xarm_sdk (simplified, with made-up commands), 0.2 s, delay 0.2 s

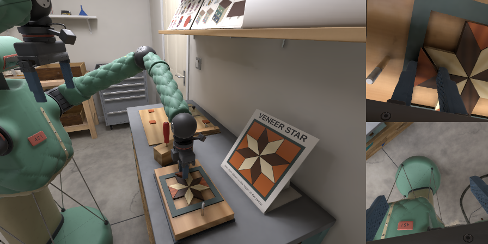R 429 -205 410, 0 0 -100, 0 -100 0, 110. L 775 -139 61, 0 0 -100, 37 -93 0, 28. Camera 783 -668 553, -2 89 -45, 100 2 0
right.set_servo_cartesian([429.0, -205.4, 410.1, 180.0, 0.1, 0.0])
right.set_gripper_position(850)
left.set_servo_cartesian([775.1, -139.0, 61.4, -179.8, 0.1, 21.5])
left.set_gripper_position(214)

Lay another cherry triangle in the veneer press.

right.set_servo_cartesian([429.0, -205.5, 410.1, 179.9, 0.1, 0.0])
left.set_servo_cartesian([775.4, -140.9, 58.2, -179.8, 0.1, 21.5])
left.set_gripper_position(6)
